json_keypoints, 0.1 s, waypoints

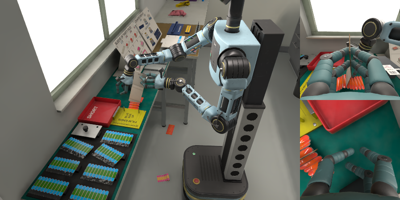R 629 -92 833, 28 16 -94, 77 -63 12, 12, tips 18 2 126, 19 30 131, -19 -4 121, -19 -73 128. L 492 -22 982, 97 -23 -1, -23 -97 1, 0, tips 19 5 129, 19 -5 130, -19 -3 130, -19 8 130. Base. Camera 335 1083 1675, 9 -79 -60, -100 -8 -3
{"right": {"points": [595.1, -111.4, 946.7, 617.1, -82.0, 831.4, 641.3, -102.0, 835.3], "thumb": [18.3, 2.2, 126.1], "index": [18.6, 30.1, 131.4], "middle": [-18.6, -4.4, 121.4], "ring": [-18.6, -72.8, 128.2]}, "left": {"points": [375.7, 5.5, 983.1, 490.1, -31.8, 981.8, 494.7, -12.4, 981.7], "thumb": [19.2, 5.5, 129.5], "index": [18.6, -5.5, 129.5], "middle": [-18.6, -3.4, 129.7], "ring": [-18.6, 7.7, 129.6]}, "base": [0.0, 0.0, 0.000]}

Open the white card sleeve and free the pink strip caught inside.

{"right": {"points": [587.2, -112.5, 947.0, 609.7, -82.3, 832.0, 633.6, -102.4, 835.7], "thumb": [18.2, 2.4, 126.0], "index": [18.6, 30.2, 131.4], "middle": [-18.6, -4.6, 121.2], "ring": [-18.6, -73.8, 127.6]}, "left": {"points": [376.1, 5.2, 983.4, 490.6, -32.1, 981.5, 495.2, -12.7, 981.3], "thumb": [19.0, -20.2, 111.8], "index": [18.6, 33.6, 94.4], "middle": [-18.6, 31.8, 99.7], "ring": [-18.6, -32.3, 95.6]}, "base": [0.1, -0.2, 0.000]}
